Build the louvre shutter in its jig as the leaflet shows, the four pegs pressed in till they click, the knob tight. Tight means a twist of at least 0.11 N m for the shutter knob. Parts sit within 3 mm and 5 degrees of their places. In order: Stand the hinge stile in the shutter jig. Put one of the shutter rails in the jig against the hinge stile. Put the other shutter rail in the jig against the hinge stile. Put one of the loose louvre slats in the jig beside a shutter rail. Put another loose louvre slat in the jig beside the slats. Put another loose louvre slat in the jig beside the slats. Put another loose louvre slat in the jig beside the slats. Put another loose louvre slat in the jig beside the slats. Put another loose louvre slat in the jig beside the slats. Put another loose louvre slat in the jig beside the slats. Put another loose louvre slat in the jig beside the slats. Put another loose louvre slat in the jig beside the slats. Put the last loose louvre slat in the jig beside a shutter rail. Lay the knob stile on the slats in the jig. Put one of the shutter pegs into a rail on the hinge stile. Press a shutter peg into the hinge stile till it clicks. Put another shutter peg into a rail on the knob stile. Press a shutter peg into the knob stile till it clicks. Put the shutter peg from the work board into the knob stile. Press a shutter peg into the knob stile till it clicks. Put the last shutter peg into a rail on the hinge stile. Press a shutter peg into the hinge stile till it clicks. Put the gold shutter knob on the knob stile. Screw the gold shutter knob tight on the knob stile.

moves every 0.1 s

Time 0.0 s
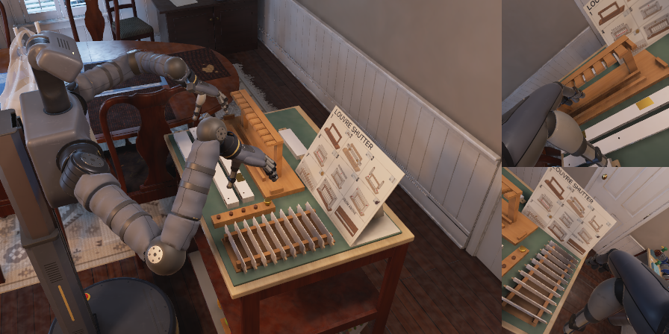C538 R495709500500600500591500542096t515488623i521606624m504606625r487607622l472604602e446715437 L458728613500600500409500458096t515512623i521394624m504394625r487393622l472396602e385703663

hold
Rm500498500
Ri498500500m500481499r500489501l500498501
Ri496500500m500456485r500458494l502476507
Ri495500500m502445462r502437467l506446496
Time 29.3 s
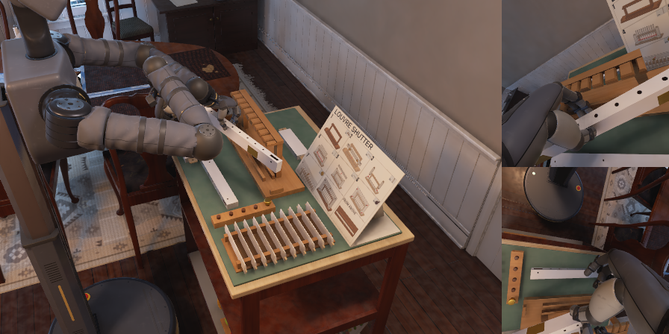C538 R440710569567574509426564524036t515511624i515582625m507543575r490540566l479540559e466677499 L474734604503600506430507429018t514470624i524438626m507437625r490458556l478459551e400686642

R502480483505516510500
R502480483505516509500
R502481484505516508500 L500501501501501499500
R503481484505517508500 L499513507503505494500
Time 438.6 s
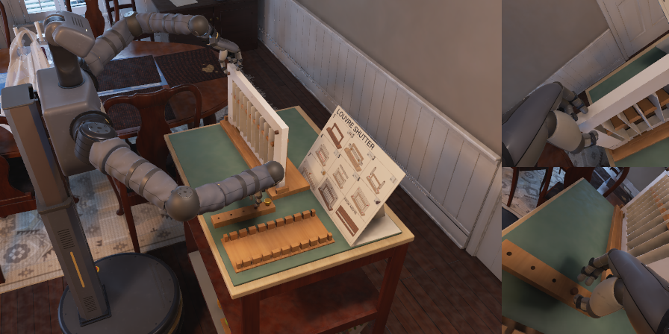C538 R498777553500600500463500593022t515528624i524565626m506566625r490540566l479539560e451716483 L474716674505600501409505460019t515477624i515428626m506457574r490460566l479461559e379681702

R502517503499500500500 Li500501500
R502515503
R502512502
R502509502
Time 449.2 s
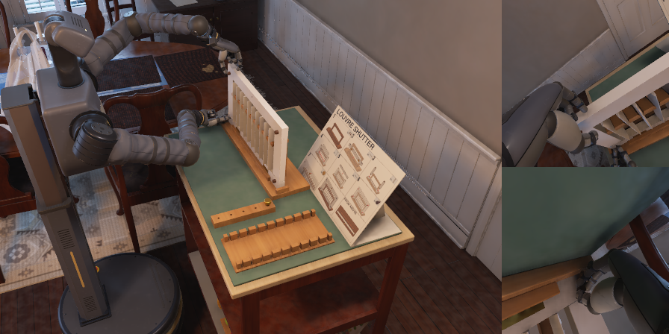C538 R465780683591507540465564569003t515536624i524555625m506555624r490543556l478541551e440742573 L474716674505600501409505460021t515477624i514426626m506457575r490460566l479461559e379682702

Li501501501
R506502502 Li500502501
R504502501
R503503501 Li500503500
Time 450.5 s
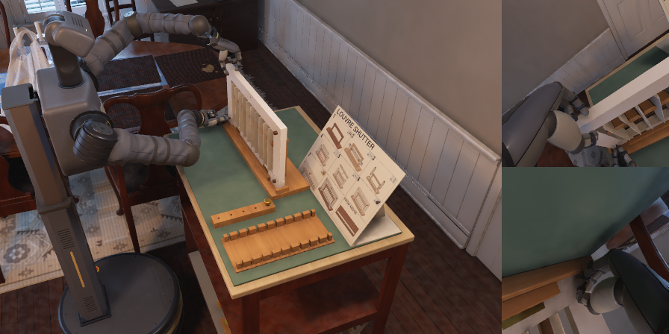C538 R465780683591507540465564569004t515536624i524555625m506556624r490543556l478541551e440742573 L474716674504600501409504460017t515477624i515433625m506457574r490460566l479461559e380681702

Rt500498500i500503500m500503500 Li499494502
Rt500497500i500504500m500504500 Li499494502
R502502502t500494500i500508500m500508500r500499502l500499501 Li499494502
Rt500494500i500507500m500507500r500497503l500499503 Li500493502
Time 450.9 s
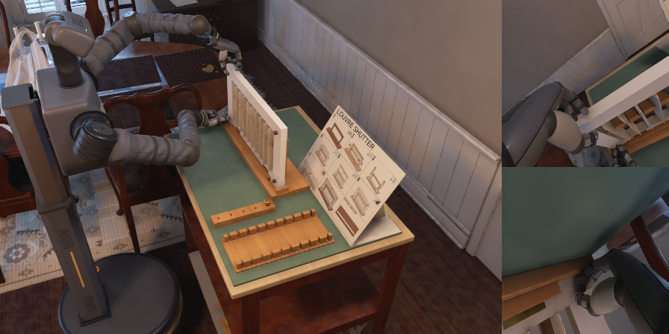C538 R466780683592507540465564569013t515532624i524559625m506561625r490543556l478541551e440742573 L474716674504600501409504460018t515477624i515431625m506457574r490460566l479461559e379681702

Ri500507500r500498506l501498506
Ri500507501m501502501r500500504 Li500495501
Ri500507501r500500503l500500503
R501503502r500500502l500500503 Li500499501
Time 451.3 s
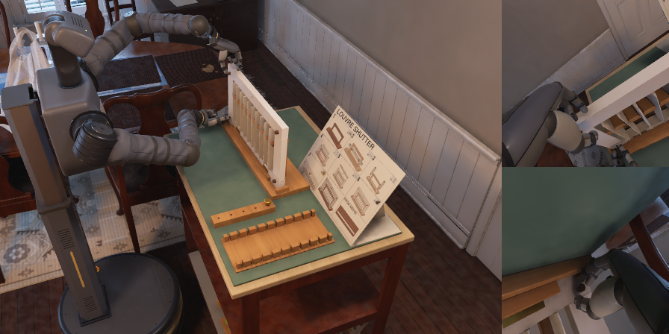C538 R465779683592507540465564569021t515528624i523564625m506566625r490541562l479539557e440742573 L474716674505600501409505460020t515477624i515426626m506457575r490460566l479461559e379681702

R498503501i501506501l500500502 Li500500501
R495503499r500500502 Li500501500
R493502497i501504501r500500502l500500501 Li500501500
R494498496 Li500502500
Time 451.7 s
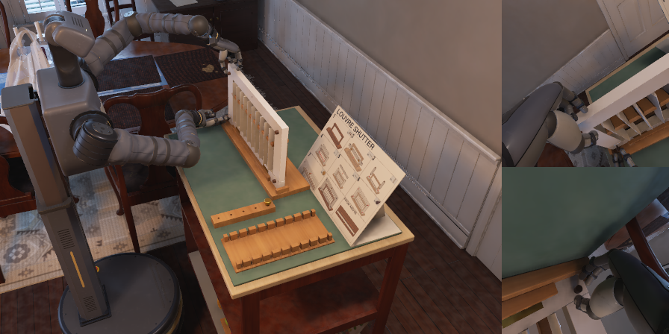C538 R463779682591508540465564569024t515528624i524569626m507566626r490541564l479539559e441743572 L474716674505600501409505460020t515477624i515427626m506457574r490460566l479461559e379681702

R499493496i500498500r500500502
R505491497i500496500 Li501502500
R508493500 Li501502500
R510497503
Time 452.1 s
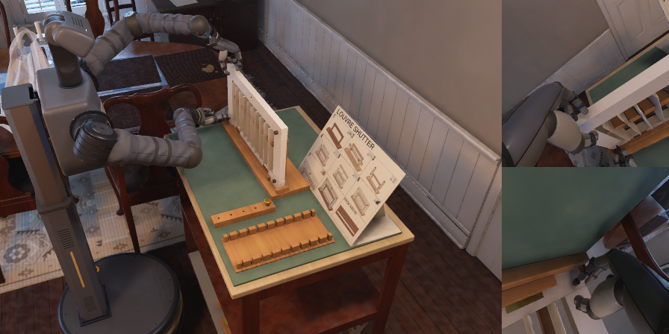C538 R462776680591508540465564569023t515528624i524567626m507566626r490541566l478539559e443741570 L474716674505600501409505460019t515477624i515430625m506457574r490460566l479461559e379682702

R511501505
R510502504
R510502503i500501500 Li499497502
Li499496502
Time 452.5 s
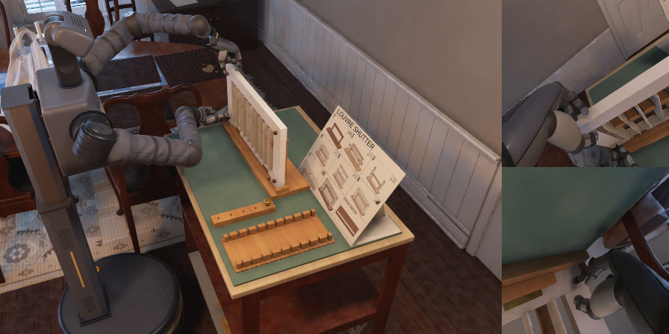C538 R464775681591508540464564568022t515528624i524564625m507566626r490541566l478539559e443741571 L474716674504600501409505460018t515477624i516432625m506457574r490460566l479461559e379682702

Ri500502500
hold
Ri500502501 Li500496501
R510503501i500502501
R511504500
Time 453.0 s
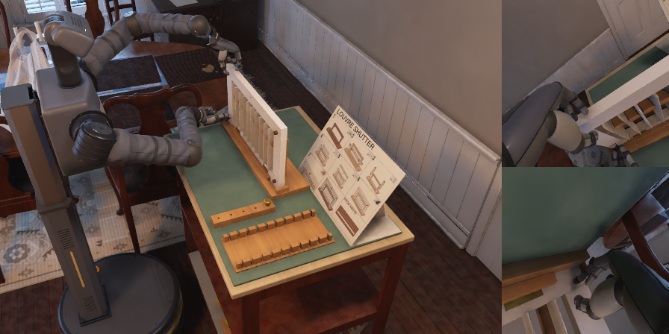C538 R464775681591508540464564568022t515528624i524565625m507566626r490541566l478539559e443741571 L474716674504600501409505460018t515477624i515430625m506457574r490460566l479461559e379682702

R513504499i500502501
R515504499i500502501 Li499496501
R516504500
R518504502i501502501
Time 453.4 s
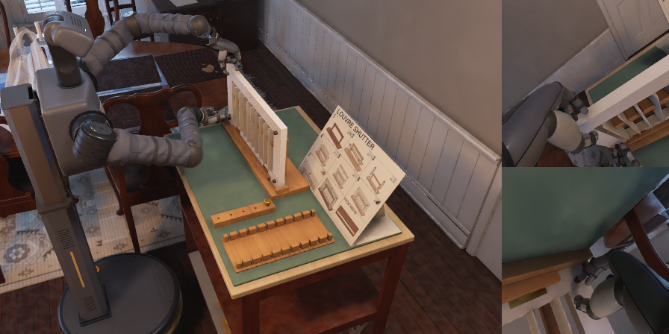C538 R466775680591508541464563568023t515528624i523567625m507566626r490541566l478539559e444741570 L474716674505600501409505460019t515477624i515430625m506457575r490460566l479461559e379682702

R515504503
hold
R511504501
R506503501
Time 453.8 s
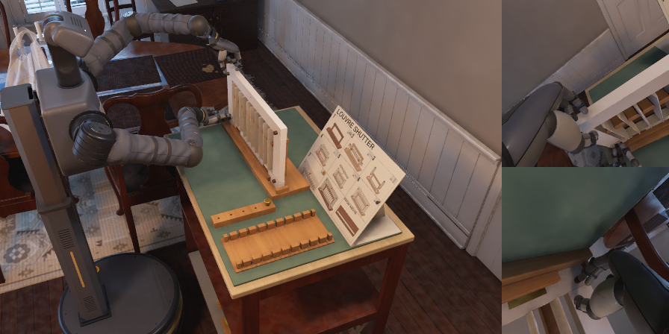C538 R466775680591508541464563568023t515528624i523566625m507566626r490541566l478539559e444740570 L474716674505600501409505460019t515477624i515429625m506457575r490460566l479461559e379682702

R499503500i501501501 Li500498501
R491503499
R484504498i500499500
R481506497
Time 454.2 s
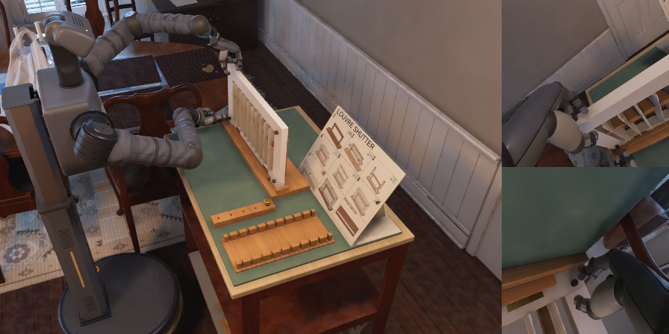C538 R461775679591508540465564569023t515528624i524567626m507566626r490541566l478539559e443742569 L475716674505600501409505460019t515477624i515429625m506457575r490460566l479461559e380681702

R485508498i499499499
R494506500
Li500498501
hold
hold
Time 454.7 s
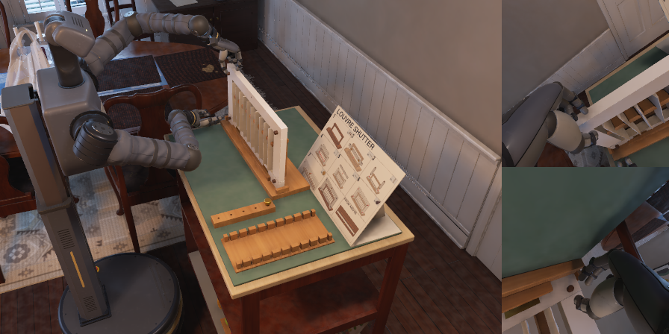C538 R457777678592507540465564569023t515528624i523566625m507566626r490541566l478539559e442744569 L474716674505600501409505460019t515477624i515430625m506457575r490460566l479461559e379681702

R496502499 L502514503
R491501497 L503510504
R494502498 L503509503
hold
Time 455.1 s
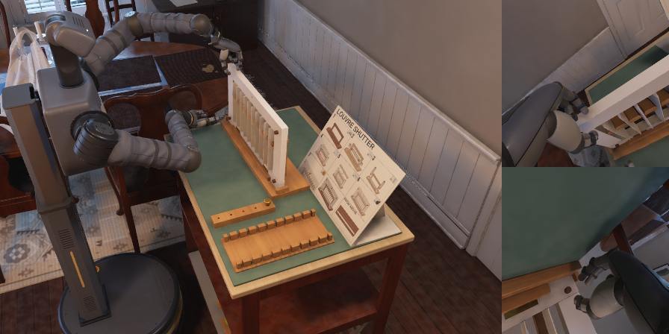C538 R455777677591508540465564569023t515528624i523566625m507566626r490541566l478539559e441745569 L475716674503600501409503460019t515477624i515429626m506457575r490460566l479461559e380681701

L500510502
hold
R501501501
hold
R501501501 Li500499500
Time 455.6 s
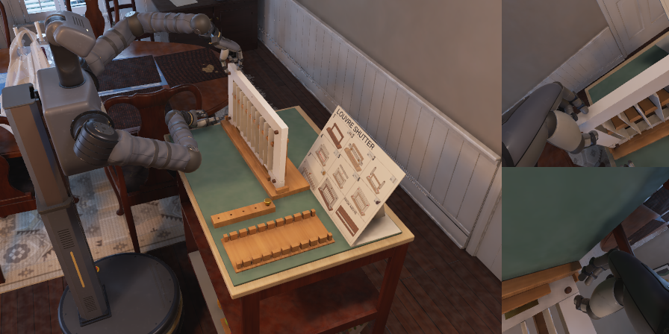C538 R455777677592508540465564569023t515528624i523566625m507566626r490541566l478539559e441745569 L475716674502600501409503460019t515477624i515429626m506457575r490460566l479461559e380681701

R500500501 Li499499500
hold
hold
hold
R499501500
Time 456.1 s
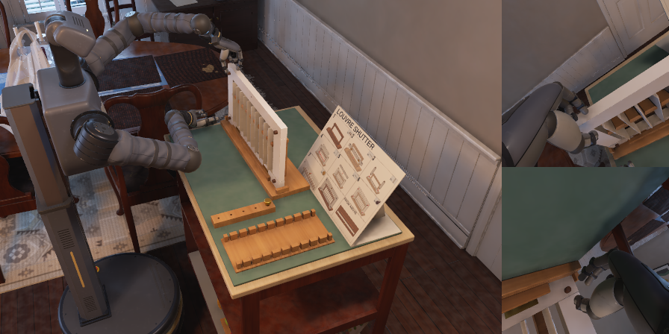C538 R454776677592508540465564569023t515528624i523566625m507566626r490541566l478539559e441745569 L475716674502600501409502460018t515477624i515430625m506457575r490460566l479461559e380681701

R498501495
R507500477498496504500e519494475
R516498463497493507500
R515497471498494506500
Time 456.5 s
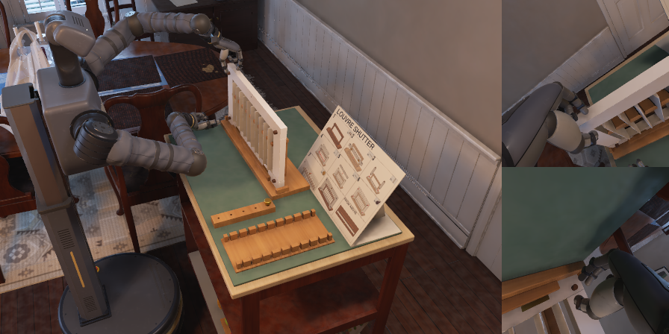C538 R457776668589513544458564565023t515528624i523566625m507566626r490541566l478539559e448743559 L475716675502600501408502460018t515477624i515430625m506457575r490460566l479461559e380681701

R506499489
hold
hold
Li500498500
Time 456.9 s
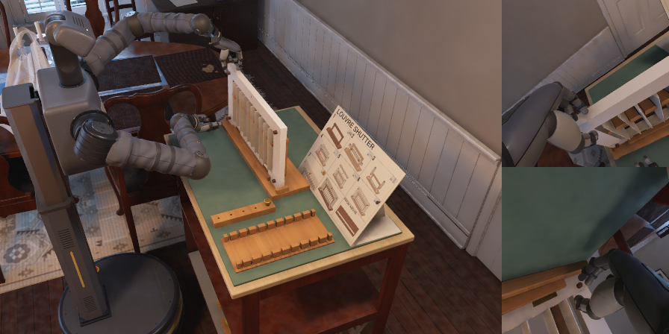C538 R458775666587515546455563564023t515528624i523566625m507566626r490541566l478539559e450742556 L475716675502600501409502460018t515477624i515430625m506457575r490460566l479461559e380681701

hold
R503502497499500501500t500495501i500504500m500505500
R510501479497498505500i500505500
R519500459494497510500 Li500497501
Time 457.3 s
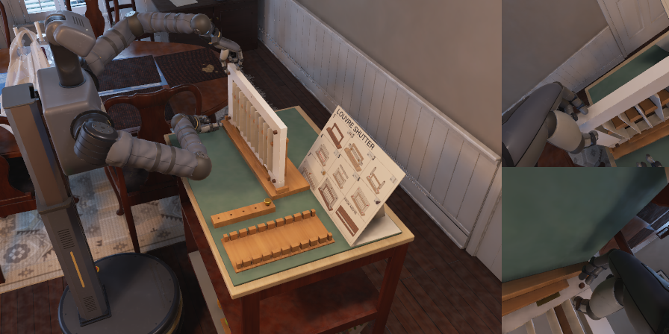C538 R459776662586519547453563562030t514524625i523569625m507569626r490541566l478539559e453741552 L475716675502600501409502460018t515477624i515430625m506457575r490460566l479461559e380681701

R523500449492497514500
R523501449492498516500
R523502450491499516500
R523502450490500516500 Li500498502
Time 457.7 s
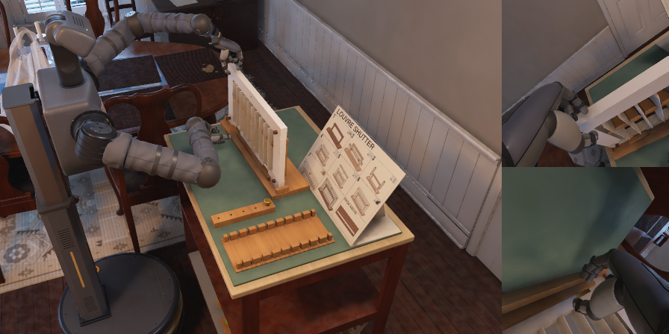C538 R468777640578542546438558553033t514523625i523571625m507571626r490541566l478539559e461730531 L475716675502600501409502459019t515477624i515430625m506457575r490460566l479461559e380681701

R524501450490501517500
R524501450489502517500
R524501451489502517500
R525501451490502517500
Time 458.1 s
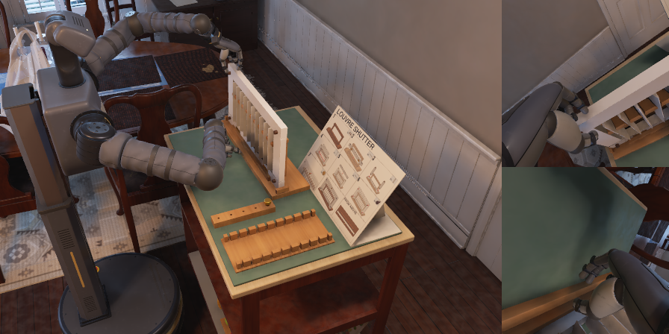C538 R477778618566566536426550546033t514523625i523571625m507571626r490541566l478539559e464718515 L475716674502600501409503460019t515477624i515429626m506457574r490460566l479461559e380681701

R526500451490503517500 Li500499500
R526499451490503517500
R526498452490502517500
R526496452491502517500e497490485
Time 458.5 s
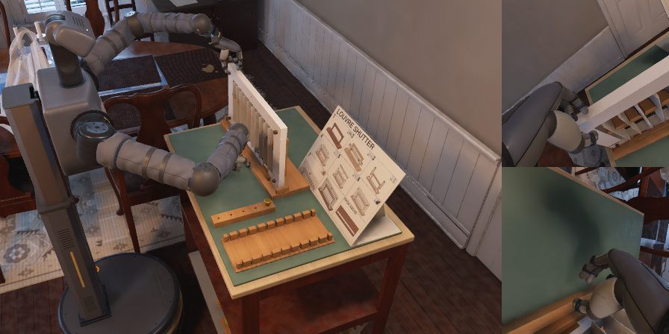C538 R488778596549584523417537542033t514523625i523571625m507571626r490541566l478539559e462714505 L475716674502600501409503460019t515477624i515429626m506457574r490460566l479461559e380681701

R527495452491502516500
R528494452492502516500 Li499499500
R529493453492502516500
R530492453492501516500
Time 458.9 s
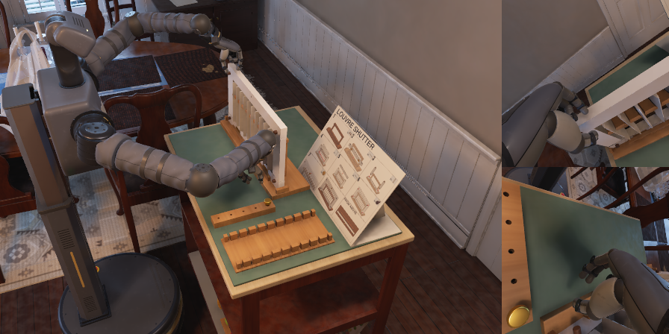C538 R498776575528595511411521541033t514523625i523571625m507571626r490541566l478539559e462712502 L475716674502600501409503460018t515477624i515430625m506457574r490460566l479461559e380681701

R530492456493501517500
R527493461493500517500 Li500498500
R519497474494500514500
R511501488495500511500
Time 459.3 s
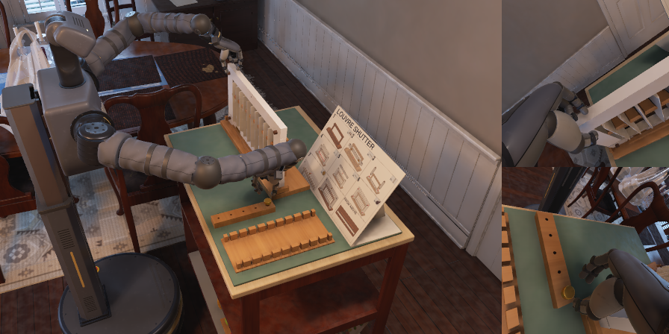C538 R508773558505600503408504540033t515523625i523571625m507571626r490541566l478539559e464712512 L475716674502600501409502460018t515477624i515431625m506457575r490460566l479461559e380681701

R505502497
R502502500498500502500
R501501500 Li500497501
hold
